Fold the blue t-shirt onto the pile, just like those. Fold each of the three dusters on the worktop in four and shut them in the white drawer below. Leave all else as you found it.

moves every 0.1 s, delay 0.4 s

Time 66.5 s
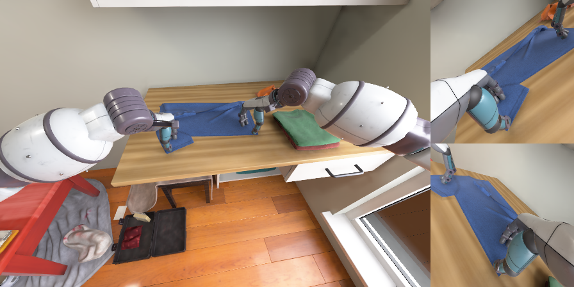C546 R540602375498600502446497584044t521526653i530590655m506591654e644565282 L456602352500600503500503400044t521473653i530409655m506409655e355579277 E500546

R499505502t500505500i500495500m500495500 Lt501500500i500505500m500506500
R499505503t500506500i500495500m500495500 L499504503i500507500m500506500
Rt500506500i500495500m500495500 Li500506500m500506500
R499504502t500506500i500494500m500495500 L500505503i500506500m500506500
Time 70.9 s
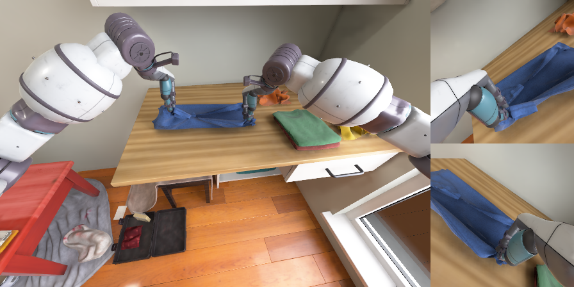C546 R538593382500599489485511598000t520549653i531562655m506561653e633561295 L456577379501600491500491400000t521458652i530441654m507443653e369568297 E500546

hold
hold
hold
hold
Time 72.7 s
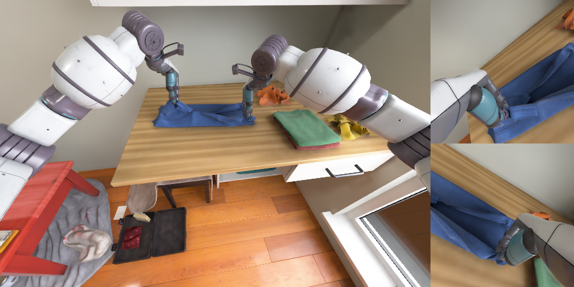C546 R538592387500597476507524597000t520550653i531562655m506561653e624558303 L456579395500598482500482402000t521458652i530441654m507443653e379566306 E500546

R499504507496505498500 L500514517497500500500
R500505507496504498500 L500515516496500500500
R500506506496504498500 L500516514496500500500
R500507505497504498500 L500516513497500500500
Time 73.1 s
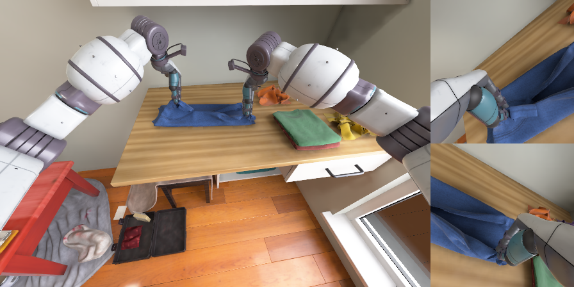C546 R538592390500595469516531594000t520550653i531562655m506561653e619557307 L456584403500597475499475403000t521458652i530441654m507443653e384565310 E500546

R500507505497504498500 L500515512497500500500
R500506504497503498500 L500514510498500501500
R500505504497503498500 L500512508498500501500
L500508505499500500500
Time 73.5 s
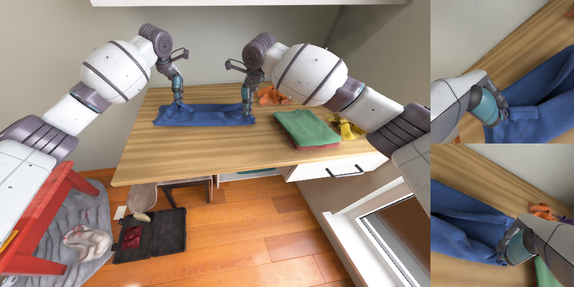C546 R538594392500593463523536591000t520550653i531562655m506561653e614557310 L456590409500595469499469405000t521458652i530441654m507443653e390565313 E500546

L500502502
hold
hold
hold
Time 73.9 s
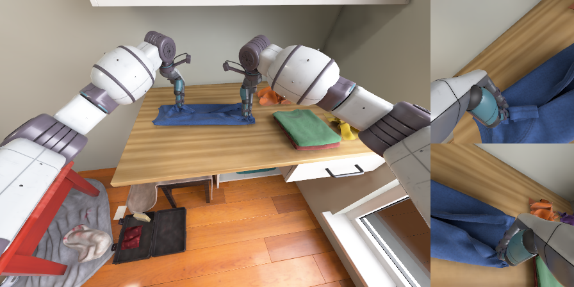C546 R538597394500591459528539588000t520550653i531562655m506561653e611557312 L456595413500594465500465406000t521458652i530441654m507443653e395566315 E500546

R500501500
Rt504524490i498484493m500496497 Lt503478492i499514494m499502498
Rt502506497i499502500m500507500 Lt502491497i500498499m499490501
Rt501488500i499515500m500517501 Lt500505500i499483502m499476503
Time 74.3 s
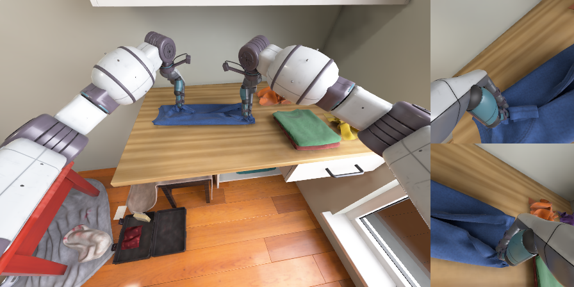C546 R538596394500591459528539588000t520550653i531562655m506561653e610557313 L456596413500594466499466406000t521458652i530441654m507443653e395566316 E500546

Rt501482501i499519500m500514501 Lt500510501i500479501m500481502
Rt501480501i499519499m500515501 Lt500513502i499481501m500485501
Rt500491500i499509499 Lt500507501i500489499m500493500
Rt500498500i500502500 Li500496499
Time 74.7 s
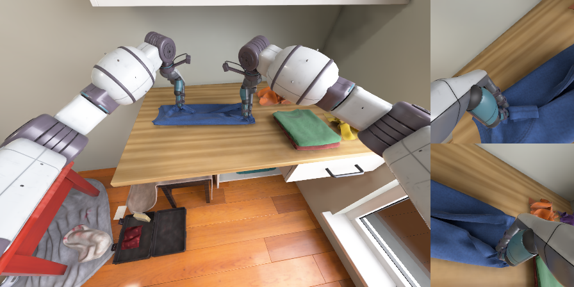C546 R538597394500591459528539588000t520550652i531566656m506566653e611557313 L456596413500594466499466406000t521456652i531438654m506437653e395566315 E500546

Rm500501500
hold
hold
hold
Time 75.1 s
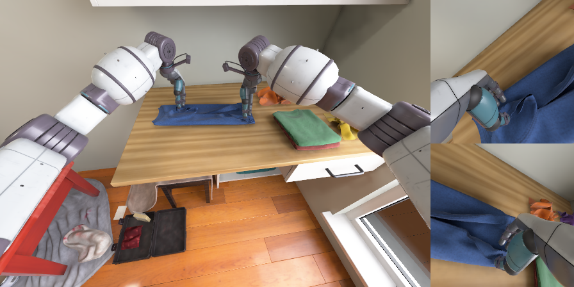C546 R538597394500591459528539588032t521532653i530584654m506583654e611557313 L456596413500594466499466406030t521467653i530417655m506417655e395566315 E500546

R500500505501500501500 L500499502501500500500
R500499509503499501500 L500497503503500500500
R500499512504499501500 L500496503504500500500
R500498513505499501500 L500495502504500500500
R500498514505499501500e500496501 L499494502505500500500
R500497515506499501500 L499493502505500500500
R499496514506499501500 L499493501506500500500
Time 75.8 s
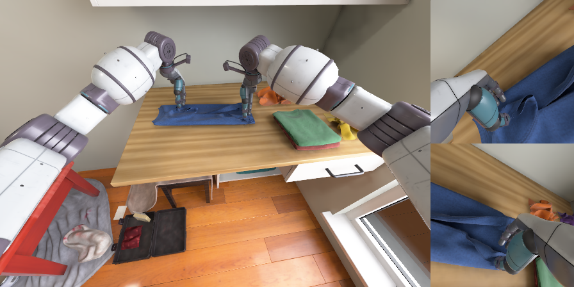C546 R538597396500592461527538588031t521532653i530583655m506584654e610557313 L456595414500595468499468405031t521468653i530417654m506417655e395566315 E500546

R499496513506499501500 L500492500506500500500
R498493512509498500500 L500491499508502500500e487499493
R498490511512497500500 L499490497510504500500
R498487509513497500500 L497489495511505499500
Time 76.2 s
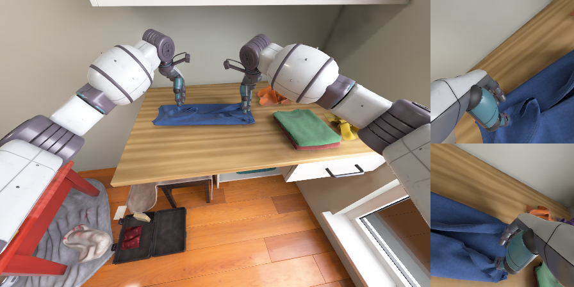C546 R538596402500595467526532591031t521532653i530583655m506584654e610556313 L456593415500597474500474403031t521468653i530417654m506417655e393566314 E500546

R498485508513497501500 L497489494511506499500
R498483507512498501500 L496489495510505499500
R498483506511498501500 L496490494509505499500
R498484505509498500500 L496491494508504499500
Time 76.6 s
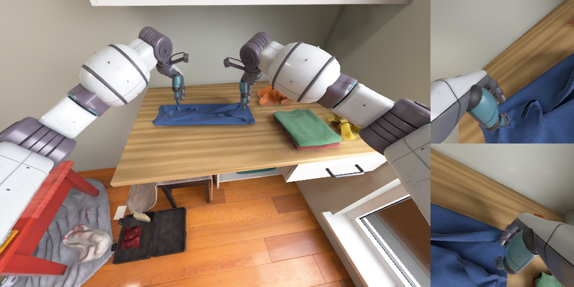C546 R538593408500598479523520595031t521532653i530583655m506584654e611556313 L456589415499599485497485401031t521468653i530417654m506417655e388566311 E500546

R499486504508498500500e506495497 L496492495507503499500
R499491502e504495498 L499495497504502499500
hold
hold
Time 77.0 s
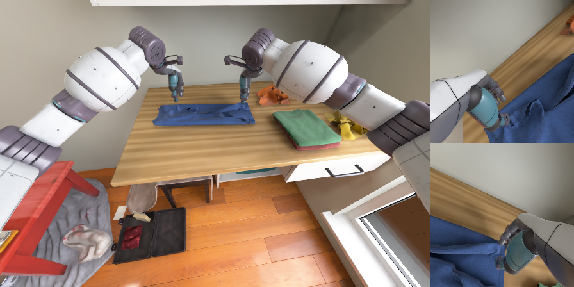C546 R537586412500600496519504598031t521532653i530583655m506584654e614555311 L455584413500600500489500401031t521468653i530417654m506417655e380568306 E500546

hold
B499500500
B492497504
B480491511
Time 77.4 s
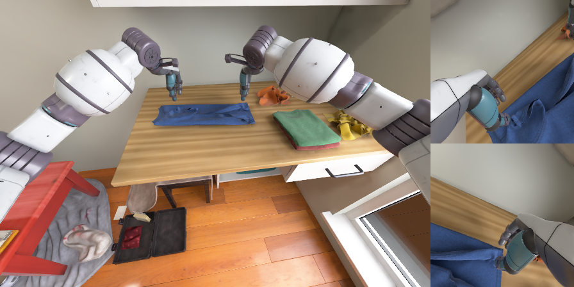C546 R537582413500600503518497598031t521532653i530583655m506584654e616554310 L454582412501600507486507401031t521468653i530417654m506417655e377569303 E500546

B466484519
B454479524
R501496496 B447477527
B446476528
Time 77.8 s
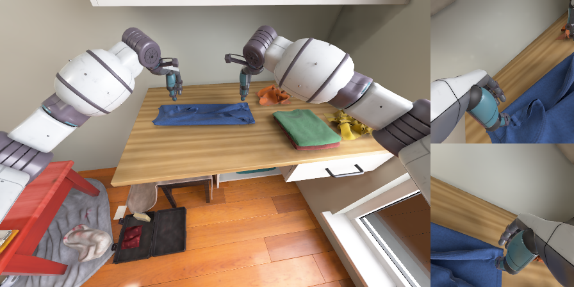C546 R537583413500600503518497598031t521532653i530583655m506584654e616554309 L454583412501600506486506401031t521468653i530417654m506417655e377569303 E500546

B450477527
B457481523
B469486516
B484493509
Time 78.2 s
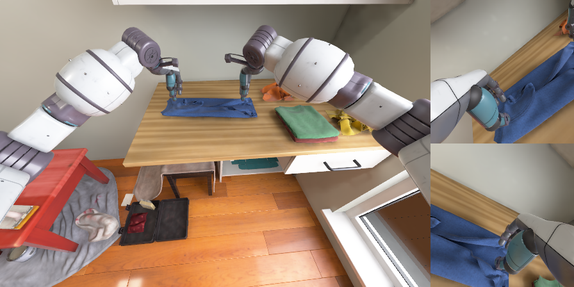C546 R536583413500600503518497598031t521532653i530583655m506584654e616554310 L454582412501600506486507401031t521468653i530417654m506417655e377569303 E500546

L499503503
hold
hold
hold
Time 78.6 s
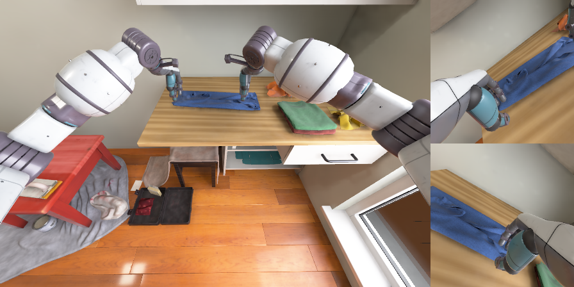C546 R536582413500600503518497598031t521532653i530583655m506584654e616555311 L454582412501600507486507401031t521468653i530417654m506417655e376570304 E500546

hold
hold
hold
hold
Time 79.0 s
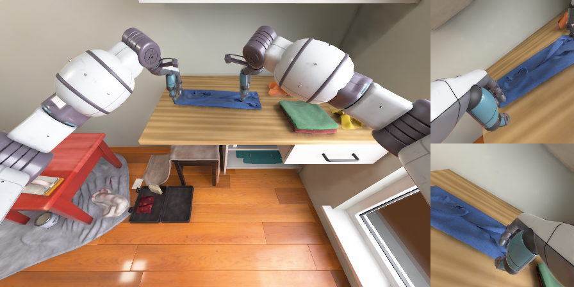C546 R536583413500600503518497598031t521532653i530583655m506584654e616554309 L454583412501600506486506401031t521468653i530417654m506417655e377569302 E500546

hold
hold
R500499500 L500499500
R500494500e495509500 L500495500e505504500
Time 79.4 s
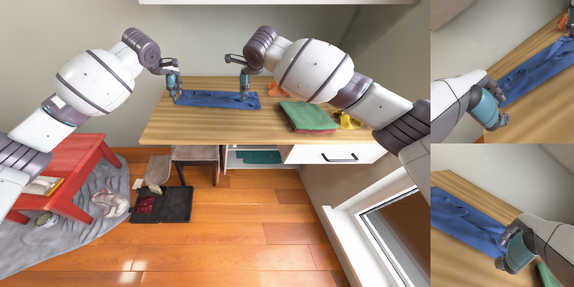C546 R536583413500600503518497598031t521532653i530583655m506584654e616554310 L454583412501600507486507401031t521468653i530417654m506417655e377569303 E500546

R500487500e490515499 L500487500e511505500
R500480500e486513498 L500479500e514501500
R501473500501500500500e484507498 L500473499e515496500
R500472499e485501498 L500472499e514492500
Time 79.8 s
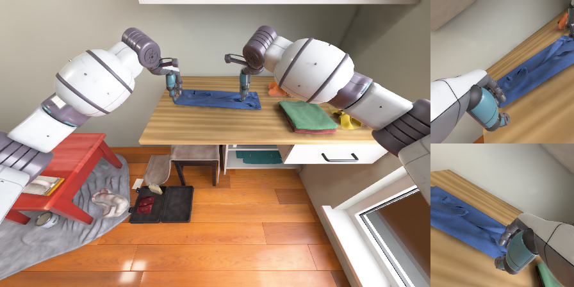C546 R536583413500600503518497598031t521532653i530583655m506584654e616554310 L454583412501600507486507401031t521468653i530417654m506417655e377569303 E500546

R500475500e486496499 L500475500e512489500
R500479501e488493499 L500479500e509488499
R500481501e489493499 L500480501e508487499
R500481500e489493498 L500481500e508487499
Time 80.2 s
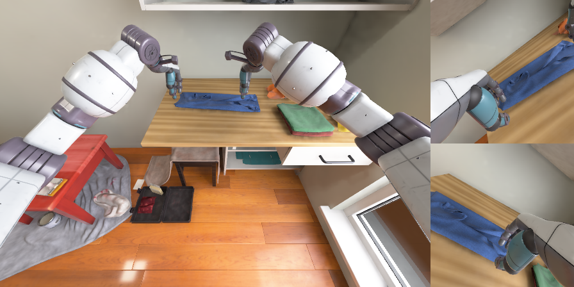C546 R536580415499600504517497598031t521532653i530583655m506584654e611565311 L454581413502600507486507401031t521468653i530417654m506417655e382576305 E500546

R500479500e489492498 L500479500e508487499
R500480500e489491498 L500480500e508487498
R500480500e486493498 L500480500e510488499
R500482500e484495497 L500482500e511489498
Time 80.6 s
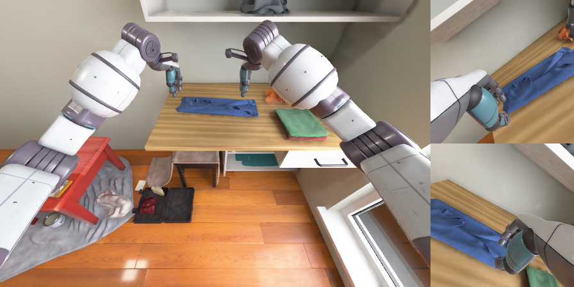C546 R537580417499600504517496598031t521532653i530583655m506584654e606572312 L454580416501600507486507401031t521468653i530417654m506417655e386580307 E500546

R499488500e484497496 L500488500e511491496
R500496500499500499500e485505496 Le510499497
Re489508499 L500501500
R500503500
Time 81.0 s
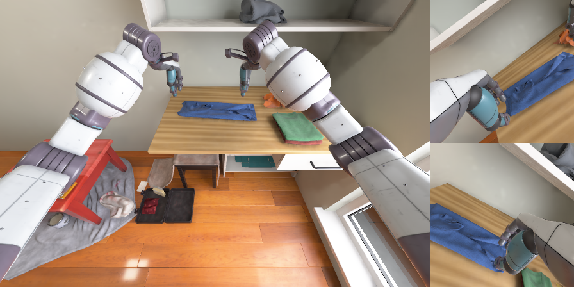C546 R537580419500600504517496598031t521532653i530583655m506584654e601578314 L454580418501600507486507401031t521468653i530417654m506417655e390584309 E500546

L500498501500500500500
hold
Lm500499500
R502500502t500496500i500504500m500504500 L503501502501503501500t500504500i500496500m500496500
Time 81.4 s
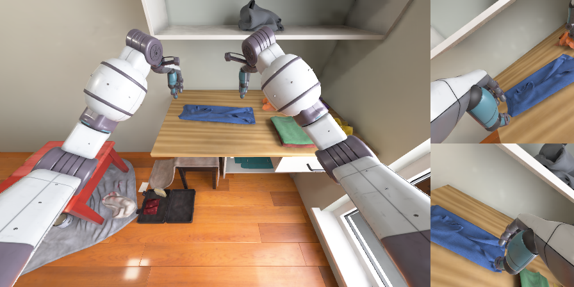C546 R537584421500600503517497598031t521532653i530583655m506584654e595585314 L454584420501600507486507401031t521468653i530417654m506417655e394589309 E500546

R505501506t500493500i500507500m500507500 L505503507502506502500t500507500i500492500m500493500
R507503510t500490500i500510500m500510500 L507505510502509503500t500510500i500490500m500490500
R508503511t500489500i500511500m500511500 L508505511503510503500t500511500i500489500m500489500
R508504511t500489500i500511500m500511500 L509506511503512503500t500511500i500490500m500489500
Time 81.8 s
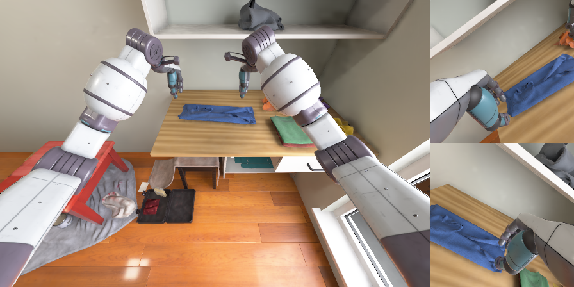C546 R537583420500600503517497598031t521532653i530583655m506584654e595585314 L454583419501600507486507401031t521468653i530417654m506416655e394588309 E500546

R509504512t500489500i500511500m500511500 L509507511503513504500t500511500i500489500m500489500
R509505512500499500500t500489500i500511500m500510500 L509508512504513504500t500511500i500490500m500490500
R509506512t500489500i500511500m500511500 L510509512504514504500
R509508513t500489500i500510500m500511500 L510510513504515504500
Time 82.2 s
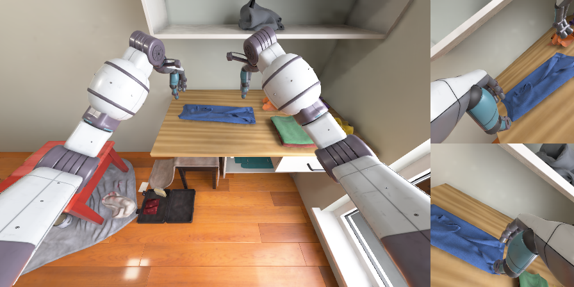C546 R539584424500600503517497598052t521522653i530594655m506594654e595584314 L457585423498600509474509404052t521478653i530406654m506405655e395588310 E500546

R510509513t500489500i500509500m500510500 L510510513504515504500
R510510512501499500500 L510511513505516504500
R509511511 L510512513505516505500
R509512511 L510514512505517505500
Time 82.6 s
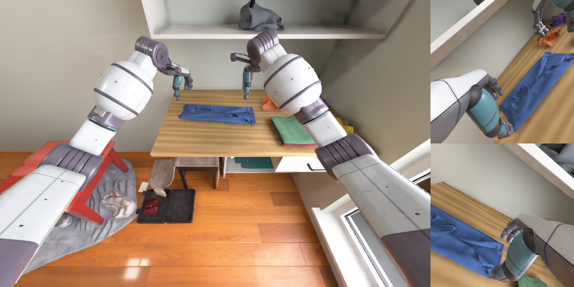C546 R543586429500600502516498599080t521508653i530609655m506608654e595583315 L460588428494599515456511411078t521491653i530393654m506393655e397587312 E500546

R508513511500499500500 L510515512505517505500
R508515511 L509516512505517505500
R507516509 L509515512505518505500
R506516508 L508516512504518505500
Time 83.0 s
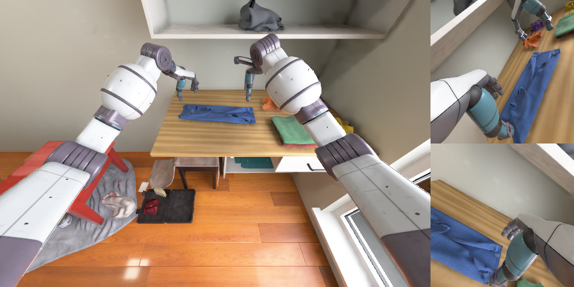C546 R547590434500600502515498599100t521497653i530617655m506618654e595584315 L464592434492597522436512424080t521492653i530392654m506392655e400586313 E500546

R506517507500499500500 L508516512504517505500
R505518507 L508517511505517505500
R505518506 L507518510505517505500
R503517504 L506518510505517505500
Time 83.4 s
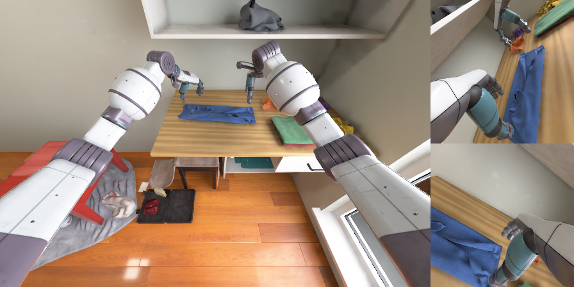C546 R550596438500600502514498599100t521497653i530618655m506618654e594584315 L468599439491595531418511443080t521492653i530392654m506392655e404586315 E500546

R502517503501499500500e503504496 L507517509504517505500
R502517502 L506516509504516505500
R502517501 L505516508504515504500
R500519500 L504518507504513502500
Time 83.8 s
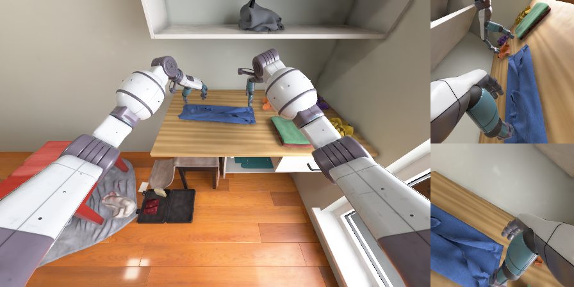C546 R552603441500600502513498599100t521497653i530618655m506618654e593586314 L471606444492592539406507466080t521492653i530392654m506392655e409585318 E500546

R499519500 L503518507503510499500
R499519500 L503517507503507498500
R500520500 L502517506503506498500
R501520500 L503517505502506498500
